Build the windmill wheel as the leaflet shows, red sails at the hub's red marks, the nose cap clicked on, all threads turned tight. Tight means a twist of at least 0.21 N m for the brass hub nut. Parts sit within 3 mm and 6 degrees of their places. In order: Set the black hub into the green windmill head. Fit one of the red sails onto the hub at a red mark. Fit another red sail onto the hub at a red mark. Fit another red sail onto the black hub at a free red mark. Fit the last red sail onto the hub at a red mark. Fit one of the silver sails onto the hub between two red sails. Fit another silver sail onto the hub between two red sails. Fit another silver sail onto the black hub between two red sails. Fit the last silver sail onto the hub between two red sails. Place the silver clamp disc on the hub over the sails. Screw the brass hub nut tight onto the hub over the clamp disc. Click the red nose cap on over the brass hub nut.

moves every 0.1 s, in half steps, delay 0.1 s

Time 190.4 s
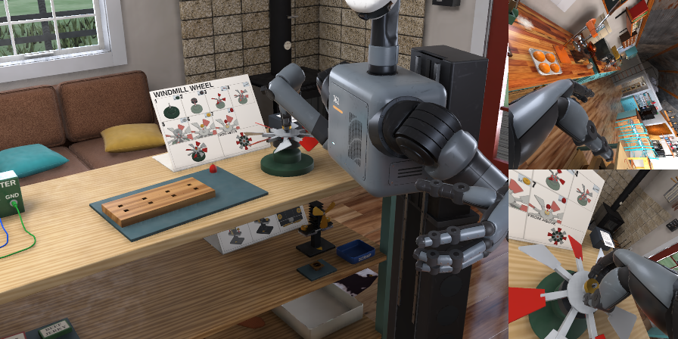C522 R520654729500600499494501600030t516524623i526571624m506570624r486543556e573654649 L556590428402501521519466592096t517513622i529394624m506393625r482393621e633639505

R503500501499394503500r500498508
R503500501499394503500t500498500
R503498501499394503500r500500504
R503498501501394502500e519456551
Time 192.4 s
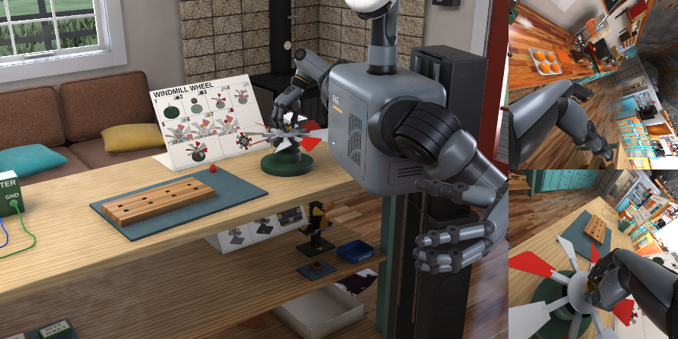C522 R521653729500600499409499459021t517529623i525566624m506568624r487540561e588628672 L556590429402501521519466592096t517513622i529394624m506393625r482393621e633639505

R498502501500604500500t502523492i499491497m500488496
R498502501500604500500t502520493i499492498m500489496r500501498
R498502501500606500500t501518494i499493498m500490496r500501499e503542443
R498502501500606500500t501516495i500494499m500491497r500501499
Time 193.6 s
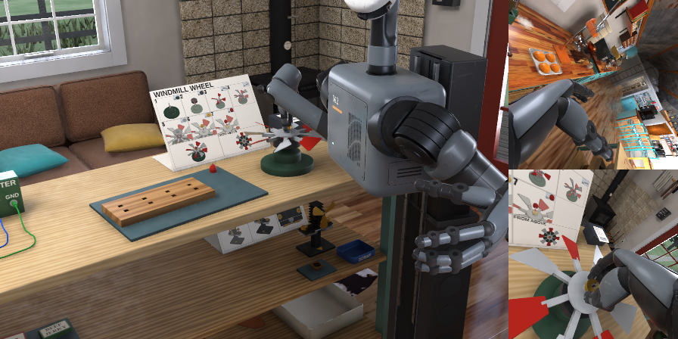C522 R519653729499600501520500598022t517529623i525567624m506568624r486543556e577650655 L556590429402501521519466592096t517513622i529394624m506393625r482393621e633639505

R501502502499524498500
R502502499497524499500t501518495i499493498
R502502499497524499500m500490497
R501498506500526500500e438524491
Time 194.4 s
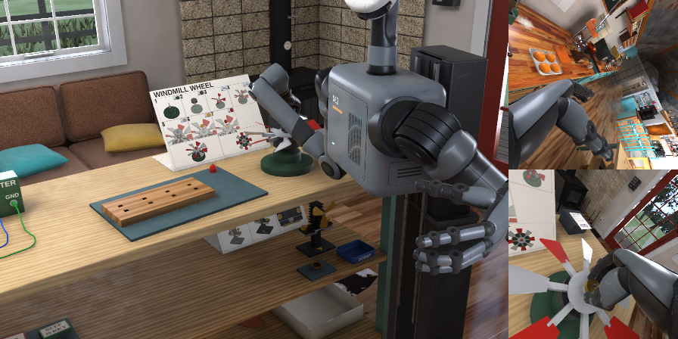C522 R519653729499600500552501586022t516528623i525566624m506568625r486543556e554657652 L556590428402501521519466592096t517513622i529394623m506393625r482393621e633639505

hold
Rt501511497i500496499m500494498
Rt500503499i500499500m500498500
Rt499500500i500501500m500501500
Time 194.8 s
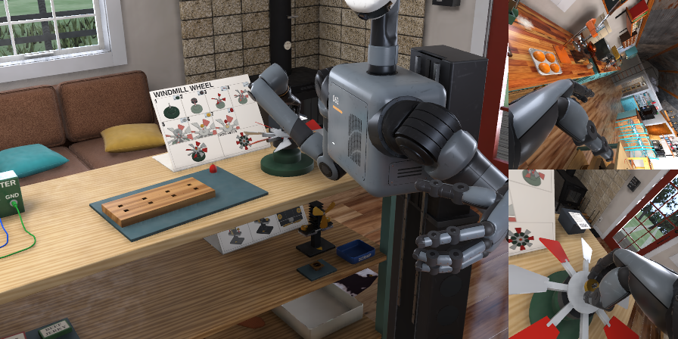C522 R519653729500600500552500586023t517528623i525566624m506568624r486543556e554657651 L556590429402501521519466592096t517513622i529394624m506393625r482393621e633639505

Rt500499500i500501500m500502500
Rt500499500i500502500
Ri500501500
R502500499500490500500t500498500i500503500m500503500
R502500499500452500500t500494500i500505500m500504500r500499504
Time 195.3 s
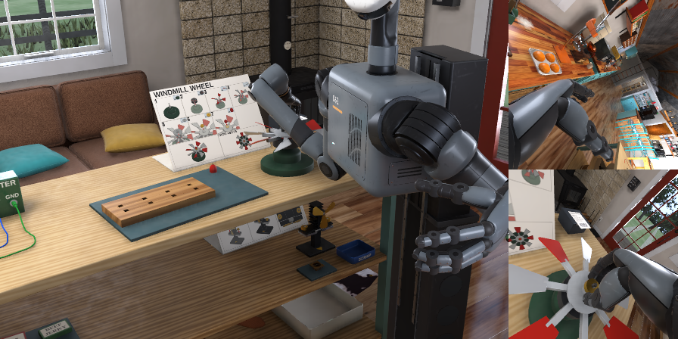C522 R519654729500600500551500586028t517525623i526569624m506570625r486543556e554657651 L556590429402501521519466592096t517513622i529394624m506393625r482393621e633639505

R502500499500414500500t500493500r500499505
R502498499501398502500t500496500r500499505
R502498499501394502500r500499505
R502498499501394502500r500499505
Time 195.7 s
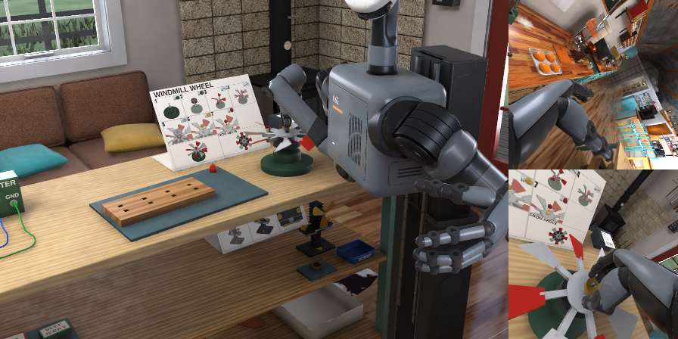C522 R520654729500600499492501600038t517519623i526573624m506574625r487541561e566657647 L556590429402501521519466592096t517513622i529394624m506393625r482393621e633639505

R500498500501394502500r500499504
R500498500501394502500
R501498502499394503500r500500501
R501498502499394503500
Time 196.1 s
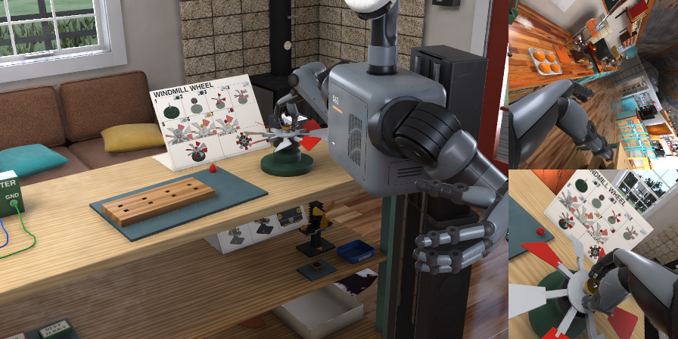C522 R520654729501600499430501571038t517520623i526574624m506574625r487540566e579652649 L556590429402501521519466592096t517513622i529394624m506393625r482393621e633639505

R501498502499396503500
R501498502499394503500
R499498503501394502500t500503500i500498500m500497500e506432577
R499498503500394500500t500504500i500499500m500498500e510412579
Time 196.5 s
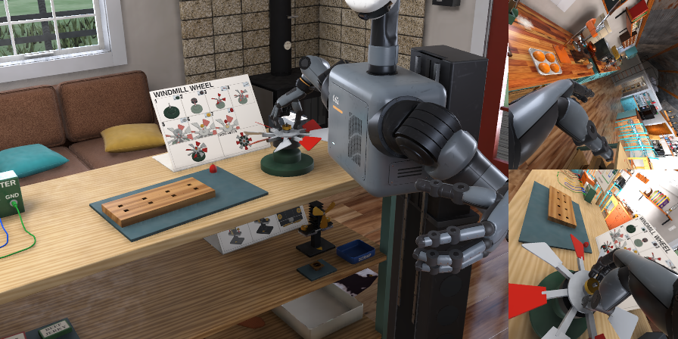C522 R520654729500600500400499491038t517520623i526574624m506574625r487540566e584641662 L556590429402501521519466592096t517513622i529394624m506393625r482393621e633639505

R500498500498404501500t501514497i500494499m500494498r500500498e500414573
R500498500498442501500t500501500i500500501m500499500r500500501
Rt501508499i500496500m500495499r500500499
Rt500506499r500500497
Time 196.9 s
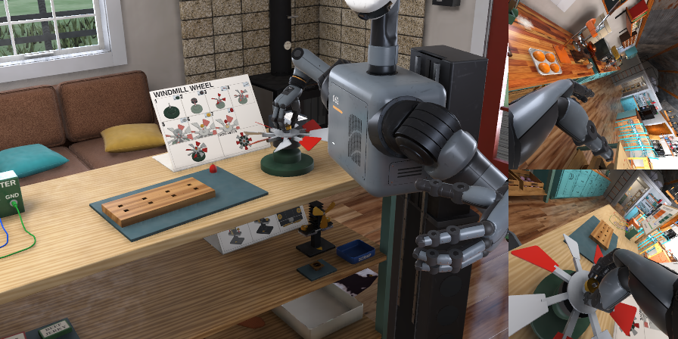C522 R521654730499600499420499440028t517526623i526571625m506570624r487540566e585626675 L556590429402501521519467592096t517513622i529394624m506393625r482393621e633639505

Rt501509498i500495499m500494499r500500497
Rt502519494i499491497m500491497r500500497
Rt503528490i499486496m500486495r500500497
Rt503528489
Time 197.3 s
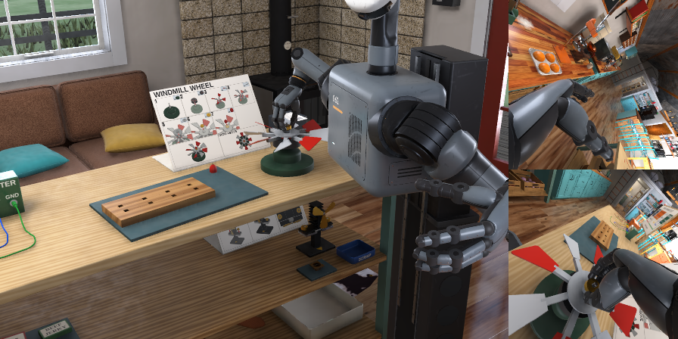C522 R520654730499600499420499440023t517528622i525568624m506567624r487540563e584626676 L556590429402501521519467592096t517513622i529394623m506393625r482393621e633639505

R499498498500510500500t504529489i499485496m500485494r500500497
R499498498500548500500r500500497
R499500498500586500500t504527490i499486496m500486495
R499500498500602500500t504526491i499487497m500488496r500501498
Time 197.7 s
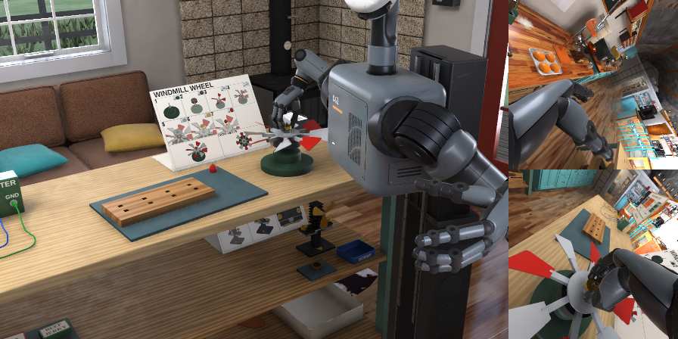C522 R520654730500600499408499461022t516529623i525568624m506566624r487541559e587628673 L556590429402501521519467592096t517513622i529394624m506393625r482393621e633639505

R499500498500604500500t504523492i499488497m500489496
R499500498500604500500t503521493i499489497m500489496r500501499
R497500499500604500500t503519494i499490497m500490496r500501499
R497500499500604500500t503518495i499491498m500491497r500501499
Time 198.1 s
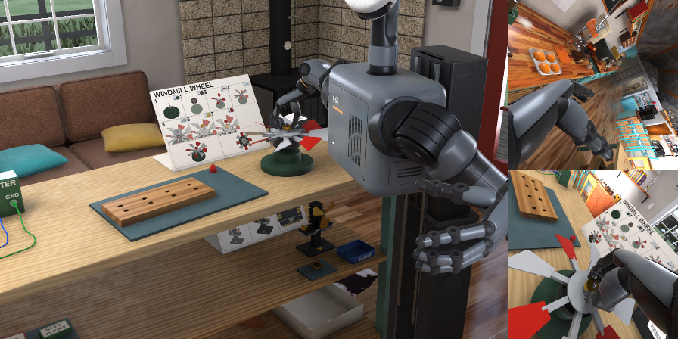C522 R520654729500600499407500537022t516529623i525568624m506567624r487542557e594636659 L556590429402501521519466592096t517513622i529394623m506393625r482393621e633639505

R497500499500606500500t503517495i499492498m500492497e473544464
R498502501500606500500t504516495i499493498
R497502499500606500500
R496502500499606498500t507516496
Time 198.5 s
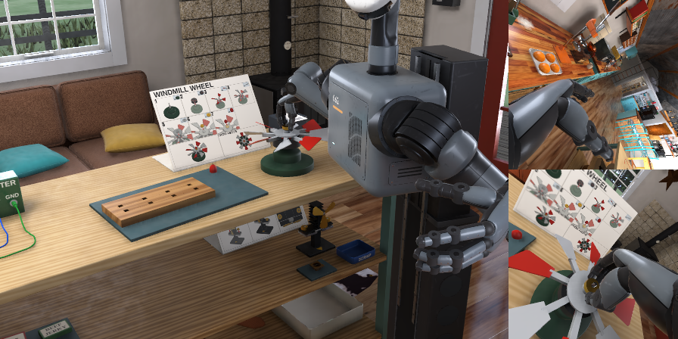C522 R520654729499600499461500592023t514528623i525567624m506567624r486542556e590645651 L556590429402501521519466592096t517513622i529394624m506393625r482393621e633639505

R497500502499600498500t507519495m500490497
R503500501501572497500t505520494i499493499m500487496
R504500500501544497500t505522493m500485495
R504500500499532498500t506521493i499493498
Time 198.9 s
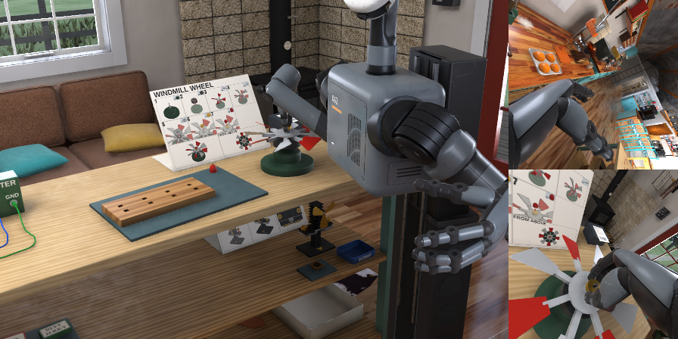C522 R519654729499600500521500598022t515529623i525566624m506569625r486542556e576651654 L556590429402502521519466592096t517513622i529394623m506393625r482393621e633639505

R504502500499530498500
R505500502499530498500t507519494i499494498m500486495 L500500500
R505500502499530498500
R506498503500530500500t507517496i500495499m500488496e413532480
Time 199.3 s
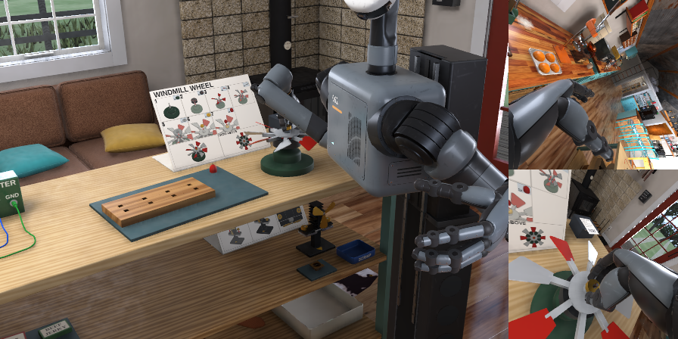C522 R519654729499600500541500591022t514528623i525566624m506569625r486542556e570652656 L555590429402501521519466592096t517513622i529394624m506393625r482393621e633639505

R506500499498522501500t503508498i500498499m500495498e397540463 L504500500
Rt499502499i500499500m500504501
Rt498500500i500500499m500504501
R501502502499498498500t499501500i500499500
